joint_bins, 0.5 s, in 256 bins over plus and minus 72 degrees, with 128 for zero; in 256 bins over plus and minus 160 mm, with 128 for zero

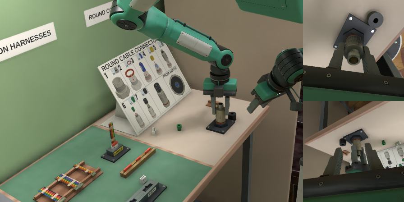R joints -8 28 -79 119 -36 -85 81, 210 -58 955, 56 0 -83, 0 100 0, 45. L joints 59 1 -124 81 60 -55 -131, 381 -56 865, -1 0 -100, -76 -65 1, 34. Torso joints 944. Base. Camera -498 709 1528, 78 -43 -46, -52 -85 -9

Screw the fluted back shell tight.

128 128 128 128 128 128 128 103 132 125 122 128 131 133 92 61 128 128 128 128
